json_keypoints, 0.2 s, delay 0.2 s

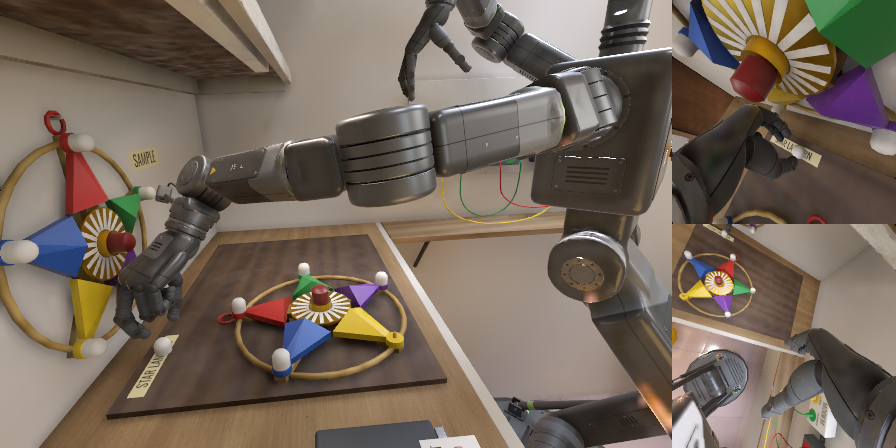R 271 155 1271, -33 -24 -91, 78 48 -40, 96, tips 15 -12 123, 21 106 124, 4 106 125, -13 107 122, -28 104 102. L 389 732 926, 3 4 -100, 22 -98 -3, 32, tips 15 -23 125, 24 -70 126, 6 -70 126, -10 -40 66, -21 -39 60. Base. Camera -116 823 1211, 69 -65 -31, -69 -72 -4
{"right": {"points": [310.3, 183.5, 1380.7, 225.9, 126.9, 1294.5, 316.1, 182.7, 1247.5], "thumb": [15.0, -12.0, 123.1], "index": [21.1, 105.6, 124.2], "middle": [4.0, 106.3, 125.3], "ring": [-12.5, 106.7, 121.6], "little": [-28.1, 104.4, 102.2]}, "left": {"points": [384.9, 727.6, 1046.2, 394.3, 707.0, 925.6, 383.1, 757.5, 927.2], "thumb": [15.5, -23.3, 124.8], "index": [24.0, -70.0, 125.6], "middle": [6.5, -70.1, 125.5], "ring": [-10.0, -40.2, 66.2], "little": [-21.4, -38.8, 60.0]}, "base": [0.0, 0.0, 0.000]}

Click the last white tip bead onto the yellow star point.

{"right": {"points": [310.1, 183.4, 1380.8, 225.8, 126.8, 1294.5, 316.0, 182.7, 1247.6]}, "left": {"points": [385.7, 727.0, 1041.8, 395.2, 706.8, 921.1, 383.8, 757.3, 922.9], "thumb": [15.3, -23.4, 124.8], "middle": [6.4, -70.0, 125.6], "little": [-21.1, -38.9, 60.1]}, "base": [0.0, 0.1, 0.000]}
